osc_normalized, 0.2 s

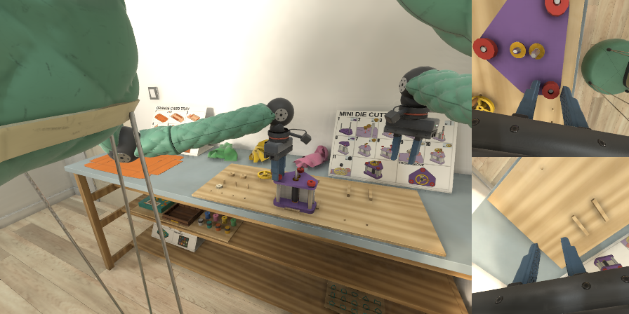R 687 -567 192, 0 0 -100, 51 86 0, 34. L 599 -217 125, -1 0 -100, -97 23 1, 33. Base. Camera -77 -389 458, 84 41 -36, 42 -91 -5

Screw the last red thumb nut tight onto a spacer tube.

[-0.002, -0.002, 0.000, 0.000, 0.000, 0.000, 0.39, -0.002, 0.002, 0.001, 0.003, -0.001, 0.362, 1.00, 0.000, 0.000, 0.000]
